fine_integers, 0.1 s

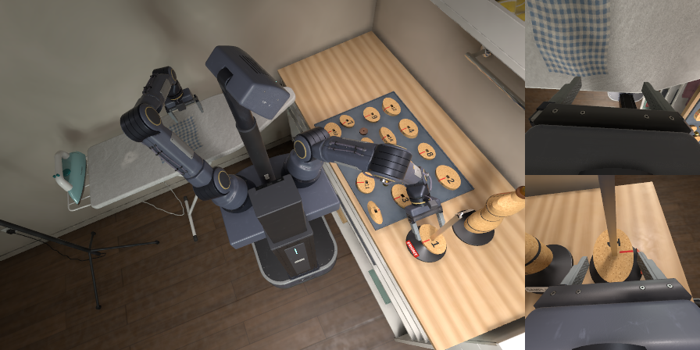R -340 -490 89, -77 -1 -64, -2 100 0, 88. L 441 221 302, 0 0 -100, 0 -100 0, 110. Base. Camera -507 -2 1260, 48 1 -87, -31 -93 -19
-34036,-49036,8937,191,-22667,89,8757,44133,22107,30201,-31405,-1,4,11000,0,0,0

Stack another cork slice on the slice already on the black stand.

-29225,-51146,10447,363,-22756,-98,8757,44137,22095,30201,-31410,-1,12,11000,-2,0,2
